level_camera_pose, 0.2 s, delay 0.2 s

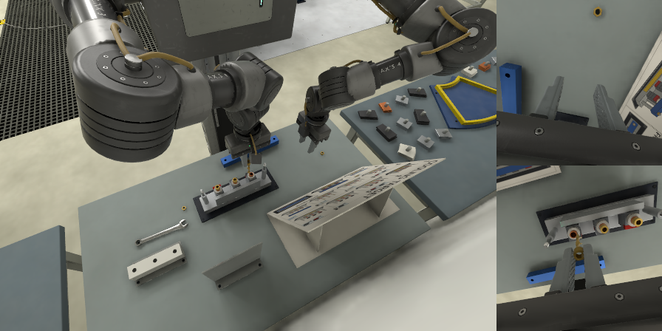R -7 552 363, -1 100 0, -90 -1 -44, 13. L 200 630 482, 0 100 0, 46 0 -89, 42. Base. Camera 741, -1 85 53, 100 1 0
R498638341499600500410499456013 L550658370500600500546500411042 B500500500

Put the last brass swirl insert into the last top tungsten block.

R501642343500600500410500456000 L550657370500600500547500411042
